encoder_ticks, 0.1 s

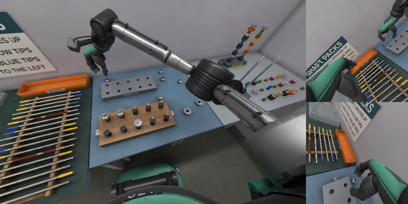R joints 85 4 -64 72 59 -71 12, 586 140 116, -1 1 -100, 66 75 0, 40, tips 15 19 124, 24 74 125, 7 74 126, -10 41 65, -21 39 59. L joints 18 66 36 127 75 -104 22, 408 386 247, 0 0 -100, -100 0 0, 96, tips 15 12 123, 21 -106 124, 4 -106 125, -13 -107 122, -28 -104 102. Torso joints 185. Camera 165 -15 420, 57 -14 -81, -18 -98 4
3018,2090,1314,2863,2722,1244,2184,40,15,19,124,24,74,125,7,74,126,-10,41,65,-21,39,59,2250,2803,2453,3496,2902,864,2302,96,15,12,123,21,-106,124,4,-106,125,-13,-107,122,-28,-104,102,185

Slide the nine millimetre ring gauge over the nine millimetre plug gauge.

3062,2018,1283,2659,2767,1323,2101,40,15,19,124,24,74,125,7,74,126,-10,40,66,-21,39,59,2250,2802,2453,3495,2903,864,2302,96,15,12,123,21,-106,124,4,-106,125,-13,-107,122,-28,-104,102,185
